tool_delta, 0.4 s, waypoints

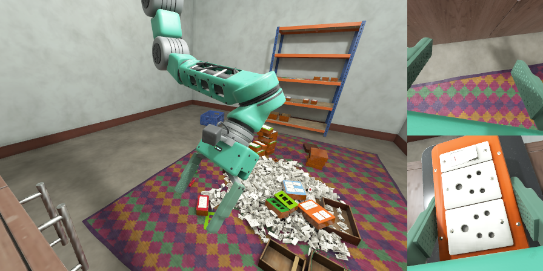R -85 128 -314, 68 65 -33, -43 -1 -90, 80. L -6 249 249, -48 80 -36, -59 1 81, 104. Base. Camera 975, 1 39 92, 100 -3 0

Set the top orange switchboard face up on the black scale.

R500500500500500500524 L500500500 B500500500
